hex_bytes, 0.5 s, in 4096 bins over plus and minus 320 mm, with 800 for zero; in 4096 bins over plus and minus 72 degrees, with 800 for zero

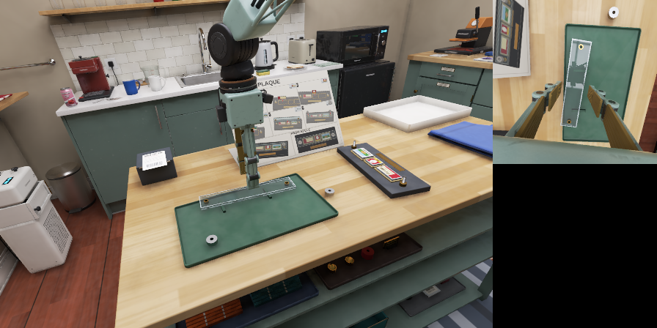R -27 383 611, 2 100 0, 26 -1 -97, 72. Camera 464, -4 50 87, 100 9 0

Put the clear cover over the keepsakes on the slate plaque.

7CE80485080380081496F
